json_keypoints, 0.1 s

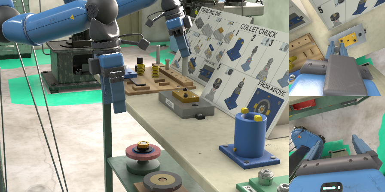R 574 -283 139, 13 -1 -99, 64 -76 9, 94. L 581 254 161, 32 5 -95, 13 -99 -1, 19. Base. Camera 1061 -1270 489, -37 88 -29, 92 38 0
{"right": {"points": [558.9, -282.0, 258.4, 537.5, -239.7, 134.3, 610.6, -326.5, 144.4]}, "left": {"points": [543.0, 247.3, 274.5, 583.6, 234.1, 160.7, 578.3, 273.0, 161.0]}, "base": [0.0, 0.0, 0.000]}

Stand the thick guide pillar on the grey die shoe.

{"right": {"points": [558.9, -282.5, 258.2, 537.4, -240.0, 134.1, 610.6, -326.9, 144.1]}, "left": {"points": [570.3, 207.4, 269.4, 609.4, 198.3, 155.8, 608.8, 218.6, 155.8]}, "base": [0.0, -0.1, 0.000]}
